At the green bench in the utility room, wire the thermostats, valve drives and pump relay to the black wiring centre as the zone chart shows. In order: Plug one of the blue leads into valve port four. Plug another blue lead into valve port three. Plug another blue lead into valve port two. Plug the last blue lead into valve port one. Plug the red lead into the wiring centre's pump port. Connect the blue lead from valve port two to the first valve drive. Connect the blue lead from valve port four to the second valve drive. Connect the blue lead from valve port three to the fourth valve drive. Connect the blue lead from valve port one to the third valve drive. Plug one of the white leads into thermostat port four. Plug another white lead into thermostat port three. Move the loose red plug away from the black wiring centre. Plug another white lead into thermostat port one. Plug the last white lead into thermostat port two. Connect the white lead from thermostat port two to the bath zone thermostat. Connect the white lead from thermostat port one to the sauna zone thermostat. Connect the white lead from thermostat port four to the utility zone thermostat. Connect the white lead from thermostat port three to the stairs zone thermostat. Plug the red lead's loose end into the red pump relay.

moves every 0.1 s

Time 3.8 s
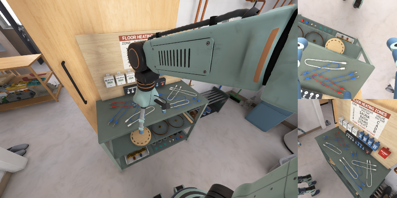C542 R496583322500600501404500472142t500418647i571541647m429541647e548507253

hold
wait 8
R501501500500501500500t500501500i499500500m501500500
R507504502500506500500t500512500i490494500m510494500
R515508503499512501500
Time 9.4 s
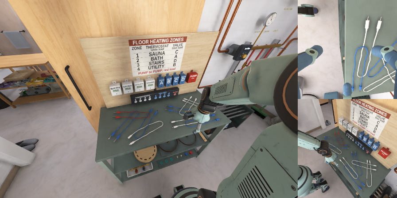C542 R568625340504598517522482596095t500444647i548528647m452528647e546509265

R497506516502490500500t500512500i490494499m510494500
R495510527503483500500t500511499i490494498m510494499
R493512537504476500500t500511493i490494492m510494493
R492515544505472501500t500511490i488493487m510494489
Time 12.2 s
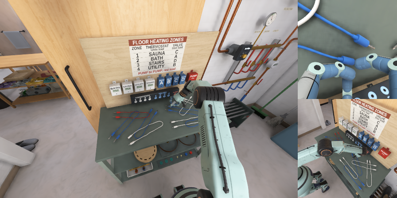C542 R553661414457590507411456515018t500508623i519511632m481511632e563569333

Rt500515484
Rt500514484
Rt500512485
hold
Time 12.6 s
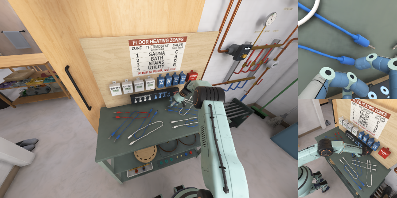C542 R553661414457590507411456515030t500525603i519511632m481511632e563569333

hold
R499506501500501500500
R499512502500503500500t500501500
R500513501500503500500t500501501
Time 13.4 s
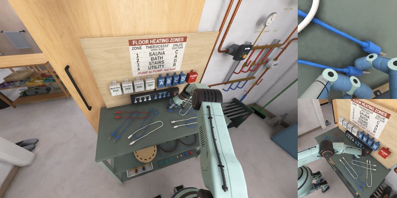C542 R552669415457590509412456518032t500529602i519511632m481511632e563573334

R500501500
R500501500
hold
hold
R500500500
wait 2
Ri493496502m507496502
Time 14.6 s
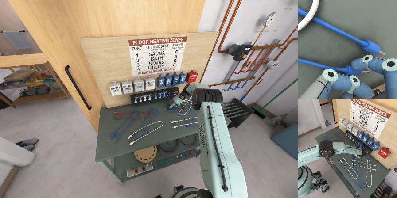C542 R552668415457590509412456518024t500528603i513508634m486508634e563572334

Ri491495498
R500503500i492495497m508496496
Rt500500498i492496497
Rt500499497
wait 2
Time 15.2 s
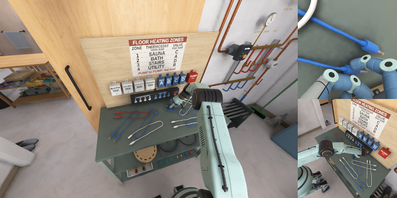C542 R552668415457590509412456518022t500528600i512506635m486506635e563572334

R501498500m509498496
R501493500t500500501
R500487501
R500484500t500501502i492499496m508499496
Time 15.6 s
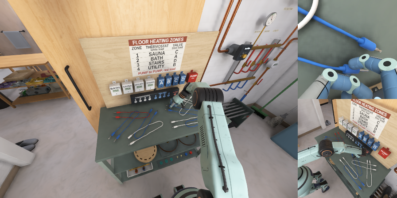C542 R552665415457590509412456518021t500527600i513503635m487505635e563570333

R500485500
R500488500
R500493500
hold
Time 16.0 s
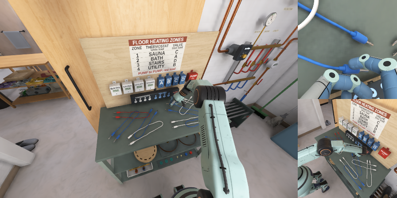C542 R552660415457590509412456518021t500528602i512503635m487505635e562567332

R500500500
hold
hold
hold
hold
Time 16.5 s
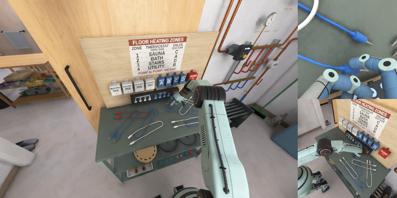C542 R552660415457590509412456518021t500529602i512503635m487505635e562568332

hold
hold
hold
hold
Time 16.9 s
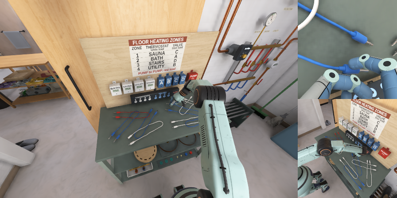C542 R552660415457590509412456518021t500528602i512503635m487505635e562568332

hold
hold
R499491501500505500500
R499481502500509500500
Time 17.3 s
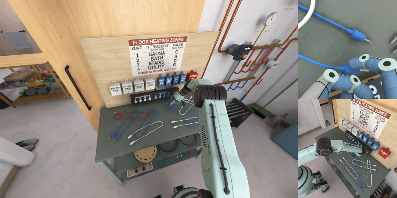C542 R552657415458590511413456522021t500528602i512503635m487505635e562566332

R499474503500515499500
R498473504500520498500
R497478505499523498500
R497487505499524499500
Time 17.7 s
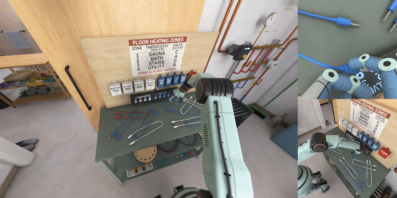C542 R552647418464591522423458548021t500528602i512503635m487505635e559555327

R497495506499525499500
R497498506499525498500
R497500506499525498500
R497501506499525499500
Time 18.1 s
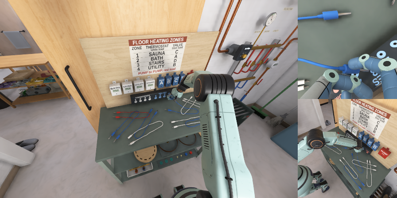C542 R551647420475592531442460571021t500528602i512503635m487505635e555550324

R496504507498525499500
R496507507498524499500
R496516506499519499500
R498524505499513499500
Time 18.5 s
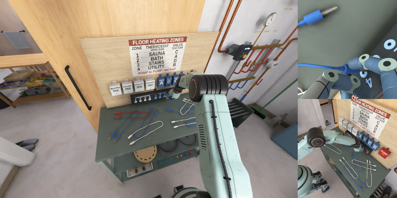C542 R549652424488593536471462588021t500529602i512503635m487505635e551551325

R499525504500506500500
R499521503
R500512501
R500504500
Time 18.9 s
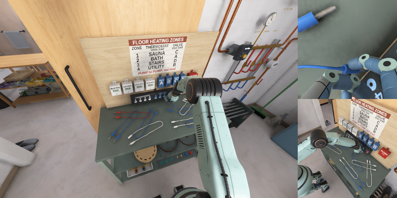C542 R549659425489593536474462589021t500528602i512503635m487505635e550556328

hold
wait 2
R502498502500502500500
R504496505501504500500
R505495506501504500500
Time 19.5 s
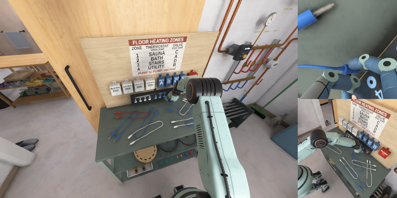C542 R550658426490592537476461589021t500529602i512503635m487505635e550556328

R504495506501503500500
R504495506502503500500
R504495506502504500500
R503496505501503500500
